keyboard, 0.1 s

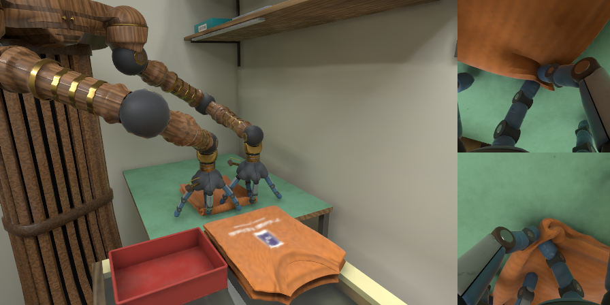R -95 536 1030, -3 100 6, -20 -7 98, 3, tips 0 -1 177, 123 0 174, 0 21 176, -122 0 174. L 81 536 1126, -3 100 7, -20 -7 98, 3, tips 0 21 177, 126 0 172, 0 -2 177, -125 0 174. Base. Camera 1377, -1 28 96, 100 3 0

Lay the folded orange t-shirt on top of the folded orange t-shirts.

R> f1 w1 x3 index -2 0 1 L> x3 index -3 0 1
